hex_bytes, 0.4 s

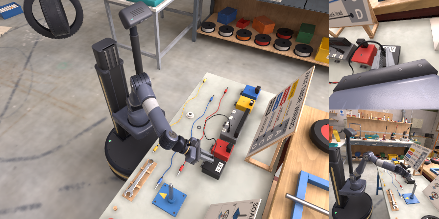R 174 963 558, 85 50 -13, -15 -1 -99, 12. Base. Camera 1059, -3 74 67, 100 4 0

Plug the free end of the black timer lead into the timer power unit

7B87F78387F87FB819FFF800800800
